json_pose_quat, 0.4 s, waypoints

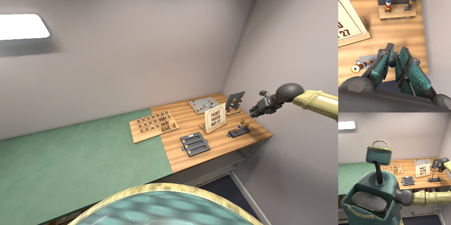R 730 -457 178, 41 3 -91, 8 -100 0, 15. Base. Camera 133 11 670, 73 10 -68, 14 -99 0
{"arm": {"position": [0.730, -0.457, 0.178], "rotation": [0.008, -0.977, -0.038, -0.208], "gripper": 0.015}, "base": [0.000, 0.000, 0.000]}

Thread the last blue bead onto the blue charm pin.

{"arm": {"position": [0.729, -0.456, 0.134], "rotation": [0.008, -0.977, -0.037, -0.208], "gripper": 0.012}}
